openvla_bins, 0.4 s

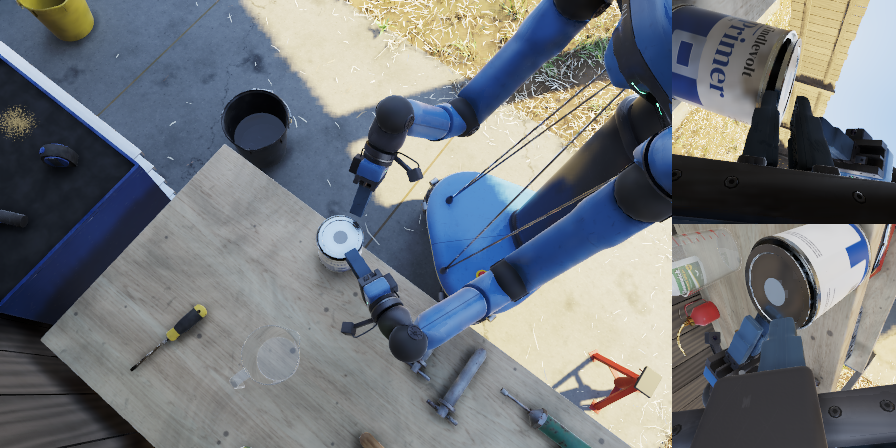R 48 -32 1114, -31 82 48, 32 -39 87, 0. L 38 75 1116, -46 -70 54, -15 -54 -83, 14. Camera 1222, 0 -31 -95

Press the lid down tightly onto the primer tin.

128 128 128 128 128 128 0 133 136 124 112 136 125 39
